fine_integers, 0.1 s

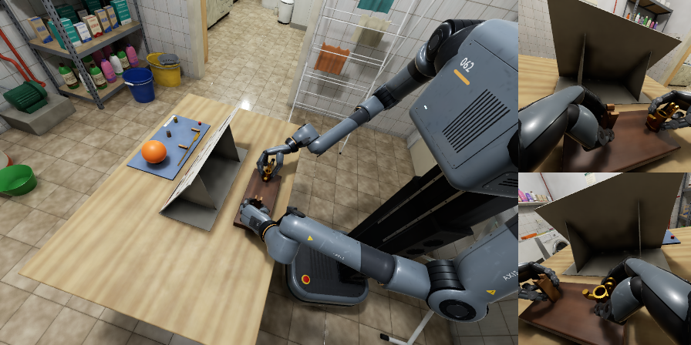R 472 -113 849, 16 75 -64, 98 -21 0, 20, tips 17 26 123, 25 62 124, 6 63 124, -13 40 59. L 502 36 852, -16 -75 -64, -98 20 0, 18, tips 16 -30 123, 25 -64 124, 6 -64 124, -13 -41 58. Base. Camera 557 416 1510, -6 -62 -78, -99 -7 13
47200,-11255,84902,-19087,-15334,-8848,1999,1685,2627,12335,2488,6211,12442,560,6341,12387,-1329,4042,5895,50180,3562,85213,14977,-18393,6987,1777,1646,-2954,12310,2504,-6373,12426,560,-6388,12444,-1336,-4095,5788,0,0,0

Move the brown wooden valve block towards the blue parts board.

47153,-11337,85290,-19062,-15340,-8855,503,2005,5879,11048,2390,4552,11806,560,4785,11715,-1324,4122,5738,50191,3561,85599,14970,-18402,6981,288,1989,-6011,11008,2416,-4805,11918,560,-4713,11719,-1323,-4116,5736,0,0,1
